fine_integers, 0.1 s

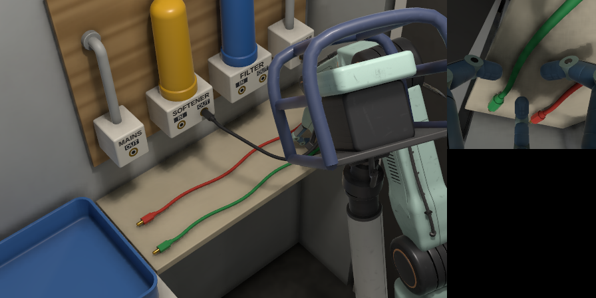R 438 -176 15, 12 -20 -97, 99 1 12, 46, tips 0 -31 133, 27 15 132, -27 16 132. Camera -422 738 1276, 57 -40 -72, -62 -78 -6
43767,-17590,1464,20565,20551,-815,4650,0,-3150,13297,2732,1529,13245,-2657,1584,13235

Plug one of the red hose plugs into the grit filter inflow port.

44086,-17604,564,20565,20551,-815,4649,0,-3177,13289,2711,1509,13233,-2667,1595,13232
